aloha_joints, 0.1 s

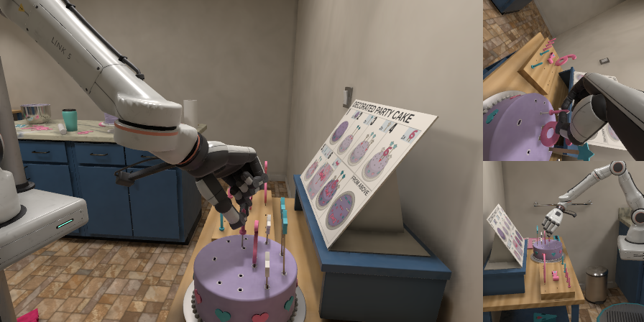R joints 3 22 107 -96 -60 43, 671 143 1031, 50 14 -85, -10 99 11, 0, tips 24 52 154, 26 78 157, 9 62 100, -14 58 89, -30 56 80. Torso joints 571. Camera 827 -350 1306, -32 91 -28, 94 33 2
[0.049, 0.378, 1.864, -1.670, -1.048, 0.745, 0.00, 0.024, 0.052, 0.154, 0.026, 0.078, 0.157, 0.009, 0.062, 0.100, -0.014, 0.058, 0.089, -0.030, 0.056, 0.080, 0.571]

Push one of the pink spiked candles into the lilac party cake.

[0.044, 0.387, 1.859, -1.668, -1.042, 0.743, 0.00, 0.024, 0.054, 0.154, 0.026, 0.076, 0.156, 0.009, 0.062, 0.100, -0.014, 0.058, 0.089, -0.030, 0.057, 0.081, 0.571]
